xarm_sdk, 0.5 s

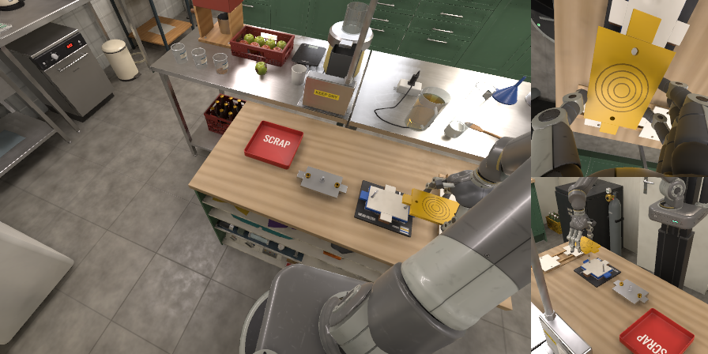R 506 -310 999, -1 -1 -100, 99 10 -1, 138, tips 0 -66 179, 30 70 178, 0 95 176, -30 55 178. Base. Camera 8 175 1729, 53 14 -83, 26 -97 0
arm.set_servo_cartesian([506.1, -310.3, 998.8, -179.3, 0.2, 95.7])
arm.set_gripper_position(772)
arm.move_thumb(0.0, -66.2, 178.6)
arm.move_index(30.3, 69.8, 178.4)
arm.move_middle(0.0, 95.5, 176.3)
arm.move_ring(-30.3, 55.3, 178.2)
base.move(0.0, 0.0, 0.0)

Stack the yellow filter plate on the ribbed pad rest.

arm.set_servo_cartesian([470.1, -420.0, 990.6, -179.3, 0.4, 95.7])
arm.set_gripper_position(691)
arm.move_thumb(0.0, -39.9, 178.4)
arm.move_index(30.3, 51.2, 179.9)
arm.move_middle(0.0, 95.7, 176.3)
arm.move_ring(-30.3, 37.3, 177.1)
base.move(-0.1, 0.0, 0.0)
